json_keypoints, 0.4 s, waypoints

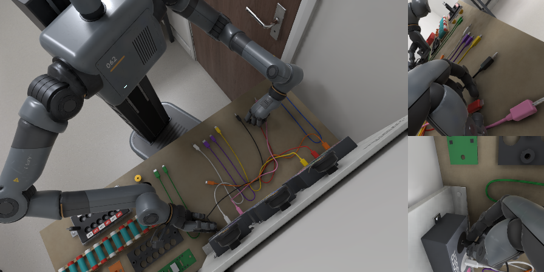R 566 -272 63, 88 46 -12, -5 -15 -99, 2, tips 16 38 123, 24 57 124, 6 56 125, -14 43 57. L 494 162 2, 15 -15 -98, 36 93 -8, 13, tips 17 -26 108, 26 -66 109, 6 -44 75, -13 -40 66. Base. Camera 587 -229 911, -25 23 -94, 82 56 -8
{"right": {"points": [459.8, -326.3, 76.6, 566.3, -269.9, 73.4, 565.1, -273.2, 51.8], "thumb": [15.8, 38.1, 123.2], "index": [24.4, 57.1, 124.5], "middle": [5.6, 55.8, 124.9], "ring": [-13.6, 42.9, 56.6]}, "left": {"points": [476.3, 179.3, 119.1, 499.9, 177.0, 0.3, 488.2, 146.7, 3.1], "thumb": [17.0, -25.9, 107.8], "index": [25.7, -66.3, 108.7], "middle": [5.6, -43.8, 74.8], "ring": [-13.1, -40.2, 66.3]}, "base": [0.0, 0.0, 0.000]}

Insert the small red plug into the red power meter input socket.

{"right": {"points": [479.6, -334.2, 82.8, 585.9, -277.7, 79.2, 585.0, -280.9, 59.5], "thumb": [25.5, 84.6, 92.3], "index": [22.4, 30.9, 111.4], "middle": [5.6, 29.8, 107.9], "ring": [-13.5, 43.2, 56.7]}, "left": {"points": [478.4, 179.2, 116.2, 501.9, 177.2, -2.7, 489.5, 145.3, 0.3], "thumb": [16.5, -24.1, 108.8], "index": [25.7, -67.0, 108.8], "middle": [5.6, -44.0, 74.5], "ring": [-13.3, -40.6, 66.1]}, "base": [-0.3, 0.0, 0.000]}
